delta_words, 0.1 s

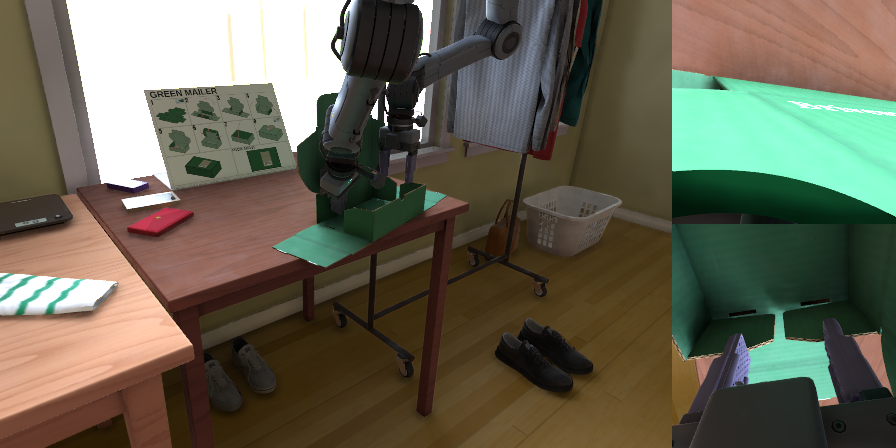R 163 345 1156, -1 100 1, -81 -1 58, 63. L 11 391 1037, -4 88 48, 56 -37 74, 0. Base. Camera 429, 1 39 92, 100 -1 0

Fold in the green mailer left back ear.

R right 1 down 7 tipaway 0 open 1 L right 23 up 17 near 25 tipnear 3 cw 1 tipright 2 B500500500
